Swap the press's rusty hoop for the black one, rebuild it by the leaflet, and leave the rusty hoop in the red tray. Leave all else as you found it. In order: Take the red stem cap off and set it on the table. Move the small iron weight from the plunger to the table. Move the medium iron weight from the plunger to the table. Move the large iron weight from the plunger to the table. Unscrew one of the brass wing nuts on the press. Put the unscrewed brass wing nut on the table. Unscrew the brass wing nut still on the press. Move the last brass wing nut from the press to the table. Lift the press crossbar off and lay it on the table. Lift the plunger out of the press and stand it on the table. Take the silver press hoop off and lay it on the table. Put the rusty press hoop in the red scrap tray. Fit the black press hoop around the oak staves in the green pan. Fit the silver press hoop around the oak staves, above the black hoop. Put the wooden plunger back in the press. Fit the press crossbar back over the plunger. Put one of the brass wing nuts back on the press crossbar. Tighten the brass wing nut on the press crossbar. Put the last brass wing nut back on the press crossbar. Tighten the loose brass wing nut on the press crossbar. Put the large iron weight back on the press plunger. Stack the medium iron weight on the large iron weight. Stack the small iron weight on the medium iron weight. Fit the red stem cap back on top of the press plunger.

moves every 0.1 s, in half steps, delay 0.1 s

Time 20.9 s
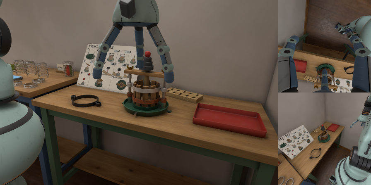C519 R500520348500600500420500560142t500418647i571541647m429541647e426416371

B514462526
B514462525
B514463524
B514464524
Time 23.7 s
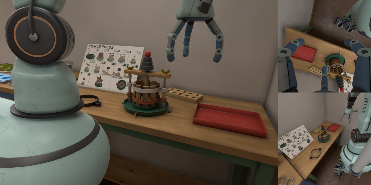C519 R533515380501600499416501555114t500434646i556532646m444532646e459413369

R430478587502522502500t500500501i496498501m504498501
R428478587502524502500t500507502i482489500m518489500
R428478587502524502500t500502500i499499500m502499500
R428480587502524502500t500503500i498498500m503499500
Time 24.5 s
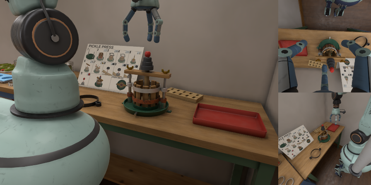C519 R503506417501600499438501579103t500440647i552529647m449529647e444411363

R456488555502508502500
R478494531
hold
R500500500500502500500
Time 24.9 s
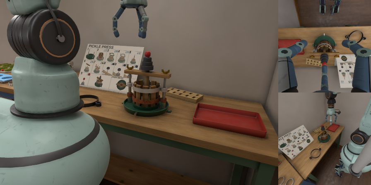C519 R495504427500600500442500582104t500440647i552530646m448530646e445411363

hold
hold
R506500513t500507500i494497500m506497500
R513502526t500513500i489494500m511494500
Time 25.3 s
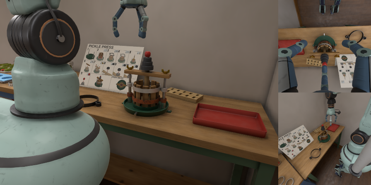C519 R495504427500600500443500582104t500440647i552530646m448530646e446411363

R516502532500498500500i489494500m511494500
R516504532i489494500m511494500
R516504530i489494500m511494500
R516504528t500505500i490494500m510494500
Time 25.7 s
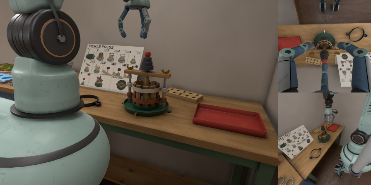C519 R498504434500600499442501582077t500453647i540523646m460523646e450412369

R516504530t500511500i490494500m510494500
R516504530t500512500i495497500m505497500
R514504530502498500500t500512500i496498500m504497500
R514506530t500506500i497498500m503498500
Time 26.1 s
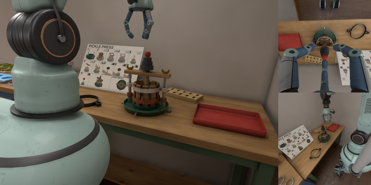C519 R502505441500600500442500582054t500463647i530517646m470517646e454413375

R516506530t500503499i497498499m503498499
R516506528500500500500t500510497i487492496m513492496
R514508528t500504499i497498499m503498499
R514508528t500509498i491495497m509495497
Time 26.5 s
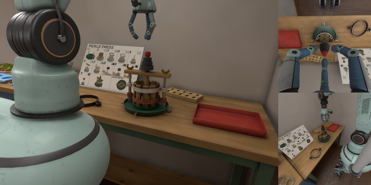C519 R505506447500600500442500581037t500472645i522513645m478513645e458414381

R514510528500498500500t500496501i505503502m495503502
R514512528i505503502
R514514528t500494502
R515516526
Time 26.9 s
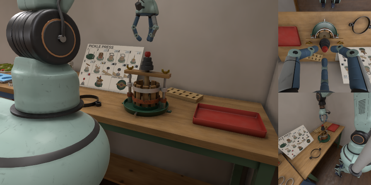C519 R508509453500600500441500581041t500471646i524514646m476514646e462416387

R513520524
R509526519
R504534513
R501542504
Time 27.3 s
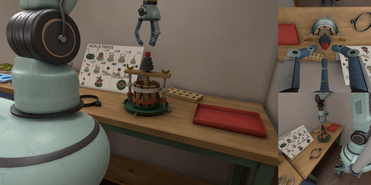C519 R511514458500600500441500581044t500469647i526515646m474515646e466419392

R502540500
R500534500
R500528500
R500522500
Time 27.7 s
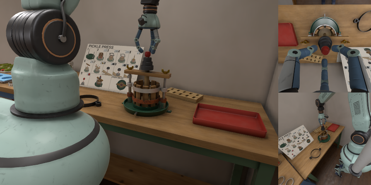C519 R511522458500600500441500581044t500469647i526515646m474515646e468420395

R500512500
R500504500
hold
hold
hold
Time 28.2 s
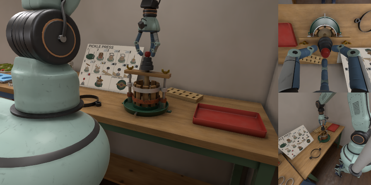C519 R511524458500600500441500581044t500469647i526515646m474515646e468421396

R498498502t500505500i496498501m503498501
hold
R498498502t500506500i496498500m504498500
Rt500505500i495497500m505497500
Rt500505500i495497500m505497500
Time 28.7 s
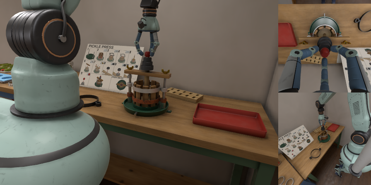C519 R511524459500600500441500581037t500474647i523513647m477513647e468421396

Rt500505500i495497500m505497500
Rt500505500i495497500m505497500
Rt500503500i495497500m505497500
Rt500500499i499499499m505497499
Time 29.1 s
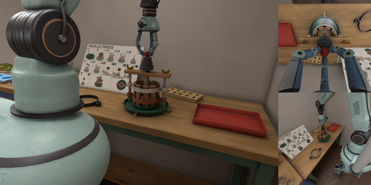C519 R511524459500600500441500581025t500480647i518511647m482510647e468421396

Rt500504498i495497497m504498498
Rt500510496i489493494m510495495
Rt500512495i486492493m512494493
R500498500t500511496
R500492500
R500484500
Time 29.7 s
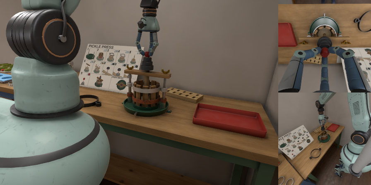C519 R511524459500600500441500581022t500481647i517510647m484509646e468421396

Rt500511495i485491492m513492493
Rt500510496i487491494m510493495
R500500500
hold
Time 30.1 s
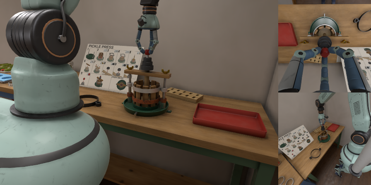C519 R511522459500600500441500581022t500481647i517510647m484509646e467420395

R500498500
R500488500
R500474500
R502458498
R505450493
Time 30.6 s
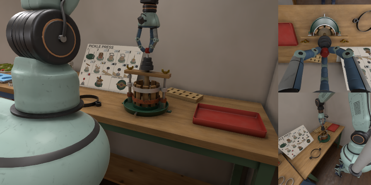C519 R511519459500600500441500581022t500481647i517510647m484509646e467420394

R519468480
R535494468
R548524456
R555546449i488491493m511495494
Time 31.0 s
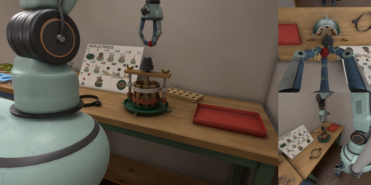C519 R515512455500600500441500581022t500481647i517510647m484509646e466419391

R558564445
R555574449t500511495i487490493m512494494
R551580452t500512494i485490491m513493493
R546584456t500514494i483489491m514492493
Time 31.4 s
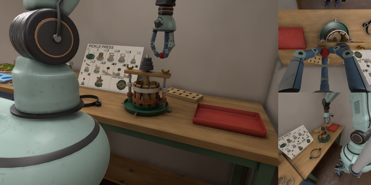C519 R527525444499600500441500581022t500481647i517510647m485509646e473421391

R544586458i483488490m515491492
R540588461t500514494
R537592465
R533596468
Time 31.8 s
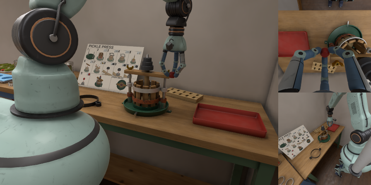C519 R536544434499600500441500581021t500481647i517510647m485509646e484426395

R528600472
R523600477
R518598484
R512596489
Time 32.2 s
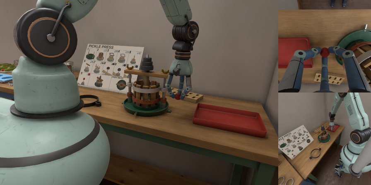C519 R542565428499600500441500581021t500481647i517510647m485509646e497436400

R505582493
R503562496
R500542500
R498528500t500509496i489492494m509494496
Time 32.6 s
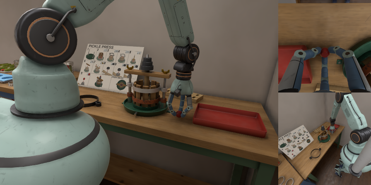C519 R544583427500600500441500581021t500481647i517510647m485509646e506447404

R500514500t500503499i496497499m503498499
Rt500499500i501500500m499500500
Rt500497500i503501500m497501500
Rt500495500i504502500m496502500
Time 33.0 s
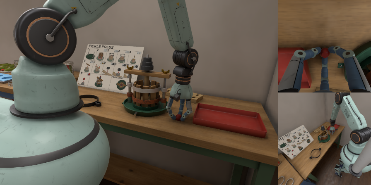C519 R544586427500600500441500581023t500481647i518510647m484509646e507449405

Rt500483500i514508500m485509500
Rt500480499i517510499
Rt500481499i517510499m488507500
Rt500492499i512508499m492505500
